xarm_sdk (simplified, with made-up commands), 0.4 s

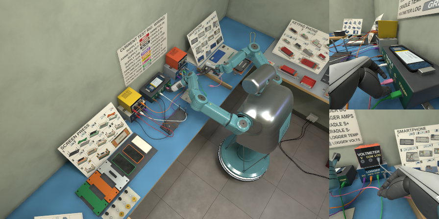R 630 -30 99, 36 65 -67, 87 -49 0, 0, tips 16 41 125, 17 51 125, 6 45 63. L 762 208 41, 66 4 -75, 7 -100 1, 14, tips 10 -26 124, 15 -66 124, 6 -44 67. Base. Camera 76 1067 1474, 35 -40 -85, -77 -64 -1
right.set_servo_cartesian([630.2, -30.2, 99.0, -179.7, -47.7, 60.5])
right.set_gripper_position(0)
right.move_thumb(15.8, 41.2, 124.9)
right.move_index(16.6, 51.4, 125.5)
right.move_middle(6.2, 44.9, 63.1)
left.set_servo_cartesian([762.4, 207.9, 40.6, 179.4, -41.5, 4.3])
left.set_gripper_position(121)
left.move_thumb(10.3, -26.3, 123.9)
left.move_index(15.3, -65.7, 124.5)
left.move_middle(6.4, -44.4, 67.0)
base.move(0.0, 0.0, 0.0)

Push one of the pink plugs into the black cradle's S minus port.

right.move_thumb(16.0, 54.0, 120.0)
right.move_index(18.3, 38.3, 120.3)
right.move_middle(6.2, 44.9, 63.0)
left.set_servo_cartesian([761.9, 207.0, 39.6, 179.9, -40.0, 0.2])
left.set_gripper_position(102)
left.move_thumb(15.4, -28.3, 124.9)
left.move_index(15.5, -65.5, 124.8)
left.move_middle(6.4, -44.1, 73.6)
base.move(0.0, 0.1, 0.0)
